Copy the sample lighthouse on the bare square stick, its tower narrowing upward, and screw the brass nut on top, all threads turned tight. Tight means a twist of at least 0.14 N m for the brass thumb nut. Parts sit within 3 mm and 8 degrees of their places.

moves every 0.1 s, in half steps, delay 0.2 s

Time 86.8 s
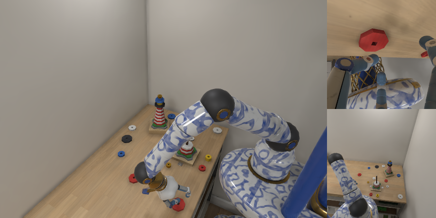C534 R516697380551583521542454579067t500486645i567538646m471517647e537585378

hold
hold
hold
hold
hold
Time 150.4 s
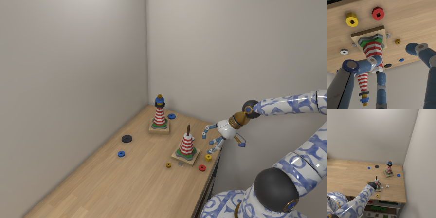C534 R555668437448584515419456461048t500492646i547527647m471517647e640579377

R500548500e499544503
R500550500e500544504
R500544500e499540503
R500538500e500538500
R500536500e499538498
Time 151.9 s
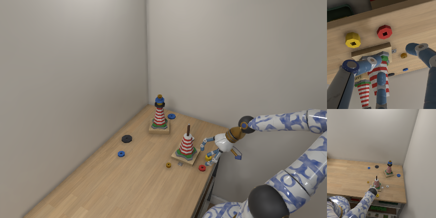C534 R554690437448584515419456461048t500492646i547527647m471517647e639599380

R498524501
hold
hold
hold
R490514503
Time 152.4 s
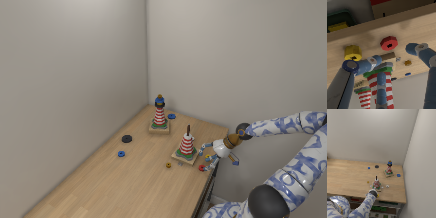C534 R554697438447584515419456462048t500492646i547527647m471517647e638600383

R482530505
R485534506502500499500
R494528501
R497516499
hold
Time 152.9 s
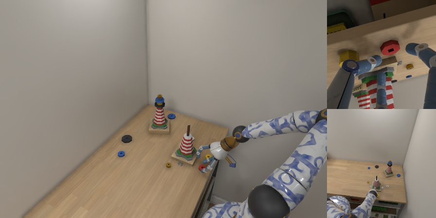C534 R551703439448584516419456461048t500492646i547527647m471517647e634601389

hold
Ri492494500
hold
Ri491494499
Ri492495500
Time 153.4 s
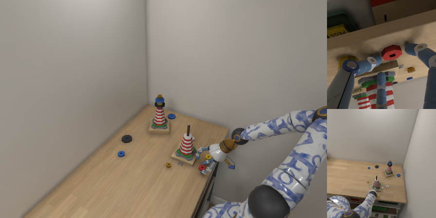C534 R551704439448584516419457461044t500492646i542524647m471517647e634601390

Ri493496500
Rt500501500
Ri493497500
Rt500503500
Ri492496499
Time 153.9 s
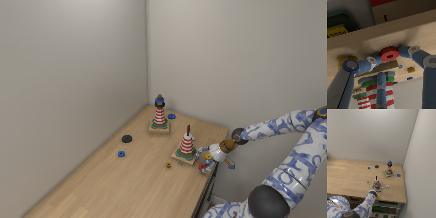C534 R551704439448584516419457461040t500491647i536521647m471517647e634601390

Rt500504499i492494498
R500500500i492493498
hold
R500496500
R500478500
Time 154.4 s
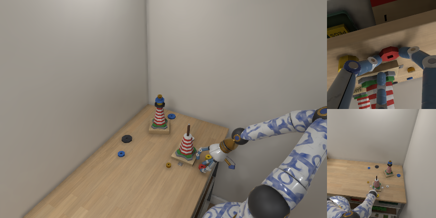C534 R551704439448584516419457461039t500492647i535521647m471517647e634601390

R498454501
R496426502500502500500
R494404505500504500500
R490392516500508500500
R485384528502512499500
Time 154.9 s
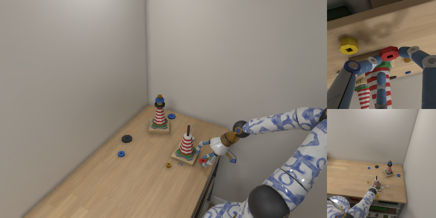C534 R550689439449584517418457463039t500492648i535521647m471517647e635595382

R481382537502514499500e480464474
R479384542500514500500e477470485
R476392549500512500500e468472499
R468402551503510501500e461474511
R460426552503506501500e460484527
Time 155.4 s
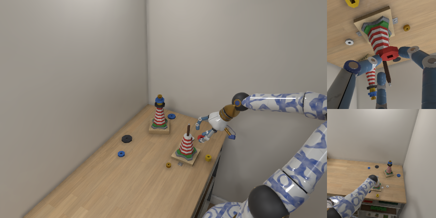C534 R546658449453585523413459473039t500492648i535521647m471517647e627584376

R457454552501504502500e462494540
R459484544e467500542
R466502531e473504534
R480504517e483504520
Re494500505
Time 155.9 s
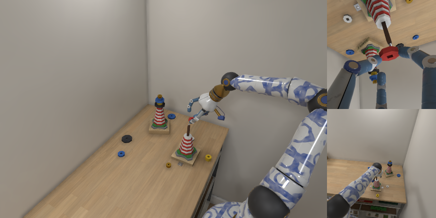C534 R535647461453585525412459475039t500492648i535521647m471517647e618582385

hold
hold
R496506493502504499500
R494512485503506501500
R497514486
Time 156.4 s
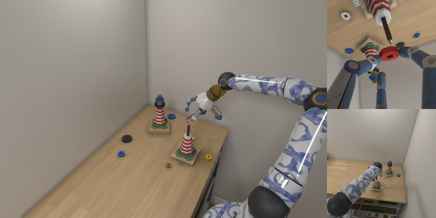C534 R534648462453584527412459476039t500492648i535521647m471517647e617582385

R500516496
R500518500
R499520498
R500522500
R501522502
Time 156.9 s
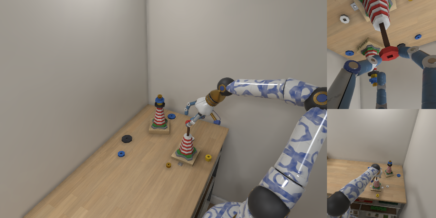C534 R533653460453584528412459477039t500492648i535521647m471517647e617581384

R500528500
R500538500
R500548500
R500552500
R500546500
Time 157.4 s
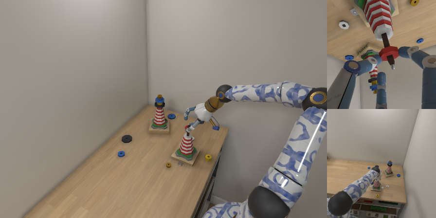C534 R533662460453584528412458477039t500492648i535521647m471517647e616583387

R500534500
R502516499
R500504500
R500500500
hold
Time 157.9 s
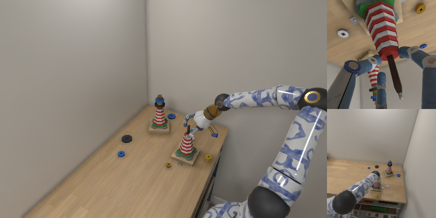C534 R533670460453584528412458477039t500492648i535521647m471517647e616585390

Rt500500499i508505500
Rt500500498i509505501
Rt500500497i510505500
Rt500501497i507504500
Ri502501499
Rt500502501i499499500
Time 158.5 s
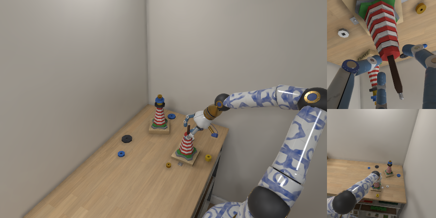C534 R534670460453584528412459477046t500491645i544526648m471517647e616584390

Rt500506499i498499500
Rt500507499i498499500
Rt500507499
Rt500504500
Rt500498502
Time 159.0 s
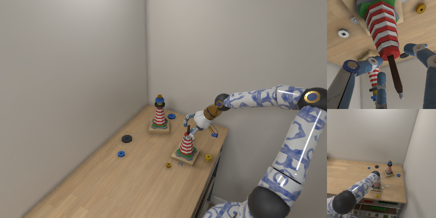C534 R534670460453584528412459477043t500496645i544525647m471517647e616584390

Rt500492503
Rt500490503
hold
Rt500491502
Rt500494501
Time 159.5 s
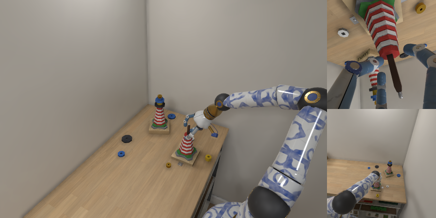C534 R534670460453584528412459477045t500492647i544525647m471517647e616584390

Rt500501500
R503498501t500505499
R514486502
R526472502t500503499
R538470508
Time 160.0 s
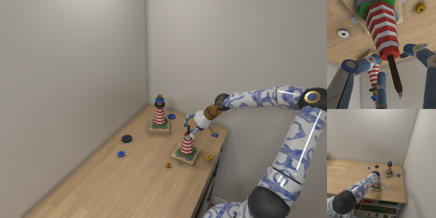C534 R535669460453584528412459477046t500490647i544525647m471517647e617584389

R542478516500502500500
R546498532498506501500
R547518543498506501500t500501500e523530518
R541544553498508501500e515538533
R530566559500512500500e501540545
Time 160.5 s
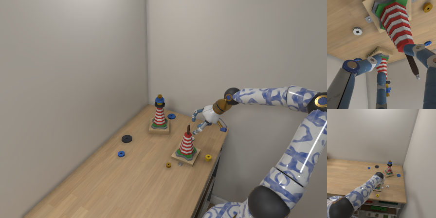C534 R546666467454584528412458480045t500492647i544525647m471517647e623589388

R513580563500514500500
R501586563500514500500
R492580558500512500500
R489568548500510500500
R490550537
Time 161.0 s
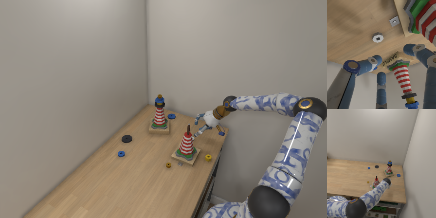C534 R550687483456584532410457490045t500492647i543525647m471517647e621601403

R491534527502504499500
R494518514
hold
hold
hold
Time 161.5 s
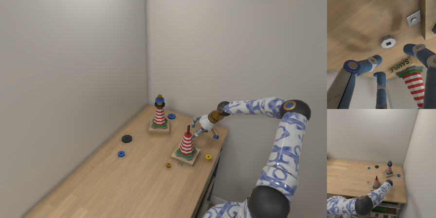C534 R548695490457584533410457493045t500492647i543525647m471517647e617607409

hold
R500490500e502492499
R500474500e503476501
R500462500e501462502
R500464500e500462500
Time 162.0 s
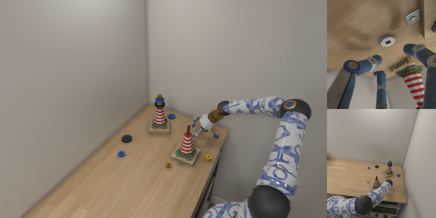C534 R548692490457584534410457493045t500492647i543525647m471517647e617604409

R500476500e500474500
hold
hold
R500498500
hold
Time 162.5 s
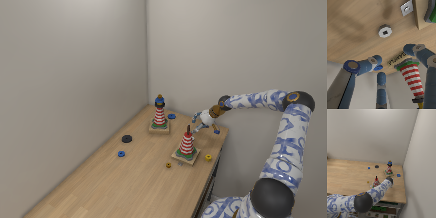C534 R548687490457584534410457493045t500492647i543525647m471517647e617598409

hold
R499520498
R497540499
R498544501
R500538500500502500500
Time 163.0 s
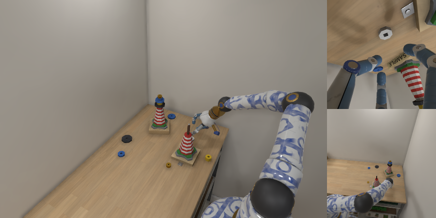C534 R548691490457584533410457493045t500492647i543525647m471517647e616600410

R499522498
R499508498
hold
hold
R492516506
R484530513
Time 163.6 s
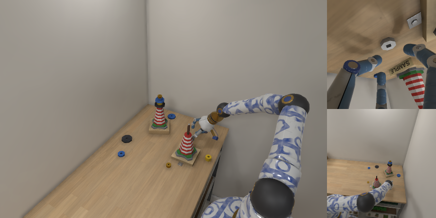C534 R548697489457584534410457494045t500492647i543525647m471517647e616602412

R488534511
R496528505500498500500
R500514500
R500504500
R500500500
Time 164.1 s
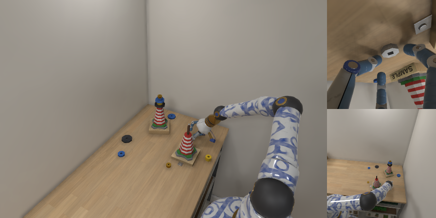C534 R545704491457584533410457493045t500492647i543525647m471517647e613608415

hold
hold
R500500500
hold
Ri500500499
Ri501500499
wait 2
Ri493496500
hold
Ri493496500
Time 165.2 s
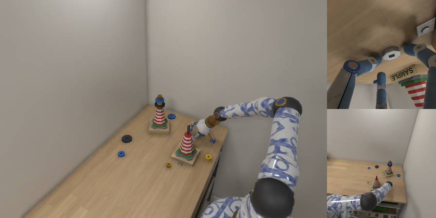C534 R545704491457584533410457493045t500492647i544525646m471517647e613608415

Ri494496500
Ri494496500
Ri494497500
Ri494497500
Rt500500499i494497500
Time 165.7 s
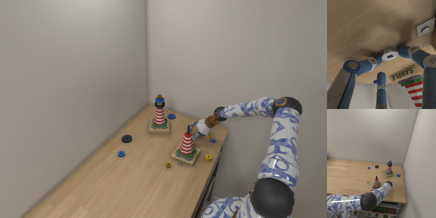C534 R545704491457584533410457493038t500492647i534520646m471517647e613608415

Ri494496500
Rt500501498i494495500
Rt500502498i493494499
Rt500503498i492493498
R500498500
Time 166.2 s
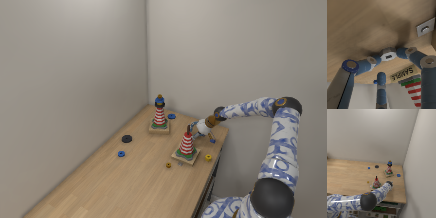C534 R545704491457584533410457493037t500491646i532519648m471517647e613608415

R499478498
R498454496
R496426488
R492406480
R490394472498492501500
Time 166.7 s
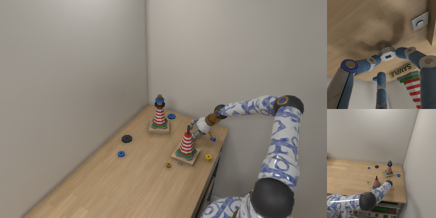C534 R545697491457584533410457493037t500491646i532518648m471517647e614601412

R488386463498484501500e528462458
R487382462498480501500
R486384460498476501500
R481390454498476501500
R479400446498478501500
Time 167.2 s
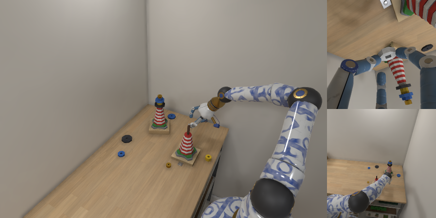C534 R542667482454584528411457483037t500491646i532518648m471517647e619589401

R474426437497484499500
R470456432498490501500
R471480440e503478471
R478494453e503486480
R489500474
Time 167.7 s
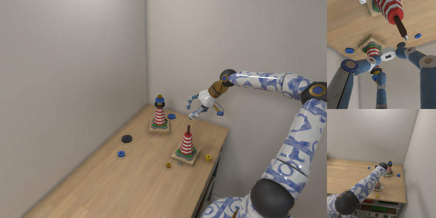C534 R535647465451584521414457471037t500491646i532518648m471517647e619579391

hold
R500500500
hold
R500502500
R498508496496500500500
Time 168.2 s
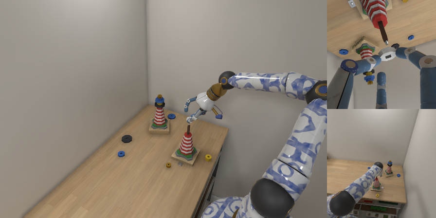C534 R533647461450584520415457471037t500491646i532518648m471517647e619578390

R495516496492500502500
R496518497494500501500
R499516498
R499516498
R500520500
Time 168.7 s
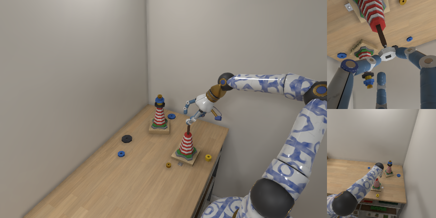C534 R533650460450585517415455473037t500491646i532518648m471517647e619580392

R501522502
R500524500
R499536498
R500550500
R500552500
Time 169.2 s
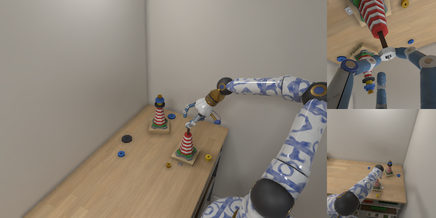C534 R533657460450585517415455473037t500491646i532518648m471517647e620582394

R499546498
R500528500
hold
hold
hold
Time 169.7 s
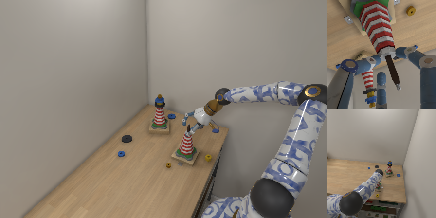C534 R533668460449585517415455473037t500491646i532518648m471517647e619585397

Rt500502501i508504500
Rt500505500i509505501
Rt500506500i509505501
R499500498t500506499i509506500
Ri509506500
Rt500503498i510506500
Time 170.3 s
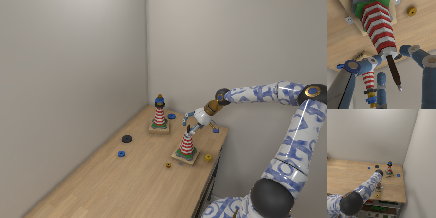C534 R533668460450585517415455473042t500493647i540522649m471517647e619585397

Rt500500497i509505499
Rt500497498i507504499
Rt500497498i506503500
Rt500497499
Rt500499501i503502501
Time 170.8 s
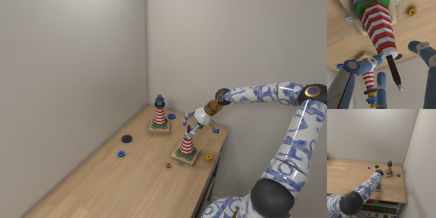C534 R533668460450585517415455473053t500491646i553530648m471517647e619585397

Rt500504500i503502500
R502496499t500508499i504502500
R512484498t500508499i504502500
R521472498t500508499i504502500
R517462502t500504500i504502500
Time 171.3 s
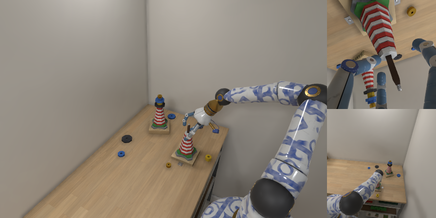C534 R533667460450585517415455473056t500493646i559534648m471517647e620584396

R503458510t500497501i505503499
R475458522t500494501i505504499
R448460534
R419472544i502502499e443508550
R400488547
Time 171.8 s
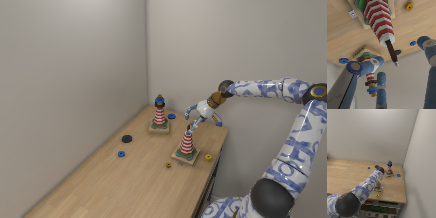C534 R532656463450585517415455473061t500494646i566538648m471517647e617583397

R394510544503506501500t500499500i501500499
R393528537503512501500
R399544532503516501500
R403558530504518500500
R407566525504520500500
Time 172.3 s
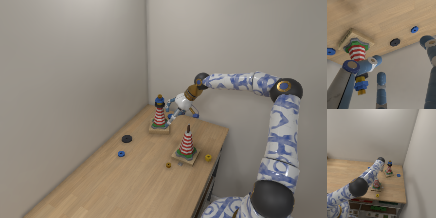C534 R505658474451585519414455477064t500492646i568539647m471517647e594587411

R412572521504520500500
R415576519503520501500
R416578521503520501500e403544517
R415578524504520500500e401554513
R416576525504518500500
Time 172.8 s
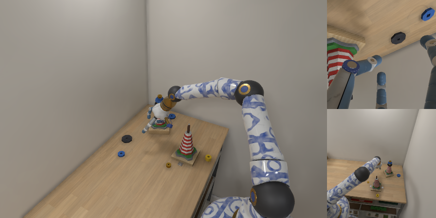C534 R481677481455585528411455492064t500492646i568539647m471517647e567596418

R422566527504514500500
R431554527503510501500
R444540522503506501500
R461528516
R482514509
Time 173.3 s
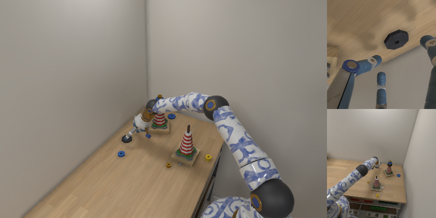C534 R460695488459585534410456503064t500492646i568539647m471517647e545615419

R496504505
hold
hold
R493516508
R488530515501502502500
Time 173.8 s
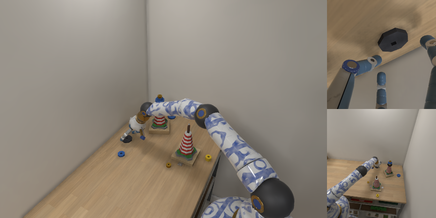C534 R456697490459584536410456503064t500492646i568539647m471517647e542619419

R490534512
R498528505
R499516503
hold
R499500498
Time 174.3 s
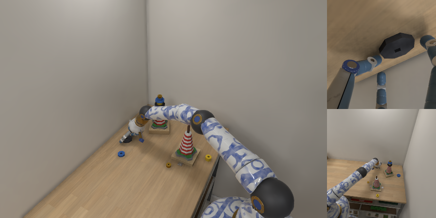C534 R455704492459584536411455504064t500492646i568539647m471517647e539627419

hold
Ri497499500
Ri496498501
Ri495498501
Ri495497500
Ri496498500
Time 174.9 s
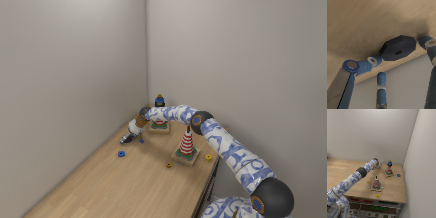C534 R454705492459584536411455504062t500492646i565538647m471517647e539627419

Ri496498500
Ri496497500
Ri496497500
Ri496497500
Ri495497500
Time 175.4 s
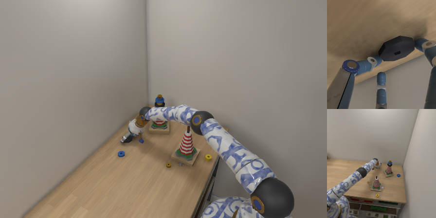C534 R454705492459584536411455504057t500492646i559534647m471517647e539627419

Rt500501501i494496500
Ri493496500
Ri492495501
R502498499i490494501
R510480497t500502498i489492501
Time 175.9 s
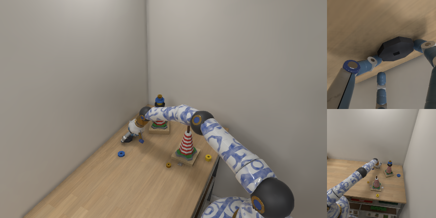C534 R454704492459584536411455504055t500492647i557533646m471517647e539626419

R522458491
R546436481
R568426471
R585422468499498498500
R593420466499496498500e592402482
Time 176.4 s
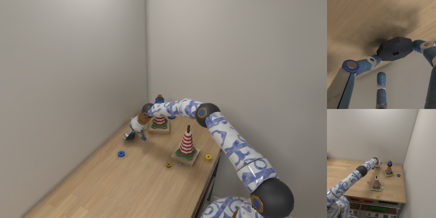C534 R462694489459583537411455503055t500490647i556532647m471517647e549608419

R596420464499492498500
R599422465499490498500
R598422467499490498500
R598422467499488498500
R599424469499486498500
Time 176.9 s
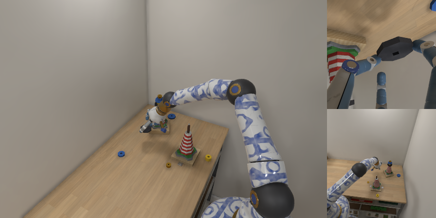C534 R487673479458583536411455498055t500490647i556532647m471517647e574584410

R600426471499486498500
R601428473499488498500e603476451
R602432470499488498500e599484449
R601444468497490499500
R594460469498492501500
